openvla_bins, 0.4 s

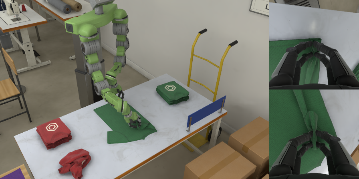R 18 251 1907, 39 55 73, 90 -39 -19, 0, tips 18 -6 147, 18 10 148, -18 7 148, -18 -9 147. L -126 76 2171, 22 70 68, 78 -55 31, 0, tips 18 3 147, 18 -12 147, -18 -8 147, -18 8 147. Base. Camera 1322, -1 -82 -57

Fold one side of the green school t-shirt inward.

127 131 130 131 129 129 0 128 128 128 128 128 128 128 128 128 128 128 128 127 130 128 128 128 128 0 128 128 128 128 128 128 128 128 128 128 128 128 128 128 128
